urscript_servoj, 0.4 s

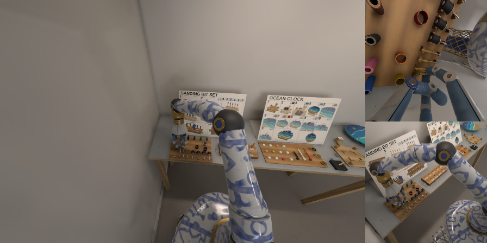R joints -25 54 32 72 -16 87 -131, 384 333 907, -40 -23 -89, -90 -8 42, 15, tips 0 27 99, 9 3 148, -8 4 148. Torso joints 516. Base. Camera 16 181 1541, 64 25 -72, 36 -93 0
servoj([-0.4316, 0.9354, 0.5620, 1.2504, -0.2772, 1.5159, -2.2924])
rq_move(229)
set_thumb([0.000, 0.027, 0.099])
set_index([0.009, 0.003, 0.148])
set_middle([-0.008, 0.004, 0.148])
set_torso([0.516])
set_base([0.000, 0.000, 0.0000])

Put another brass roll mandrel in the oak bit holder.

servoj([-0.3158, 0.5844, 0.4657, 1.6940, -0.4259, 1.1655, -2.1204])
rq_move(254)
set_index([0.001, 0.002, 0.144])
set_middle([0.000, 0.002, 0.144])
